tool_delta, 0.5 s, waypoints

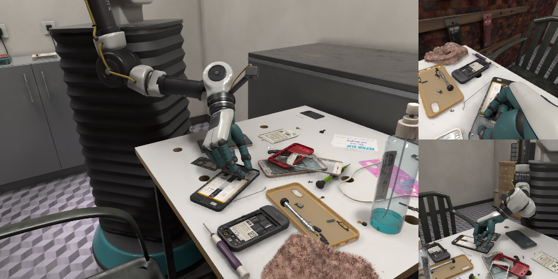R 58 331 563, 47 84 -28, -57 5 -82, 6, tips 15 32 124, 16 62 125, 6 44 74, -10 40 66, -21 39 60. Camera 353, -2 42 91, 100 5 0

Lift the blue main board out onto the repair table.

R507503487500500500499t500499500i499499501m500500500r500500499l500500500
